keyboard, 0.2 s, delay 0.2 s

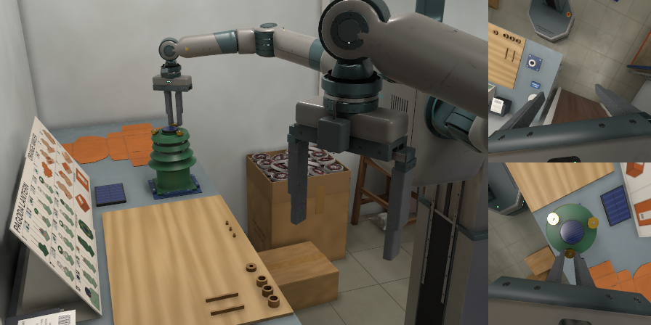R -257 540 1728, 0 100 0, -96 0 27, 22. L 121 331 577, 0 100 0, 75 0 -66, 128. Base. Camera 770, -1 38 93, 100 2 0

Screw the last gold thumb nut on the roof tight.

R> d1 s2 e16 x22
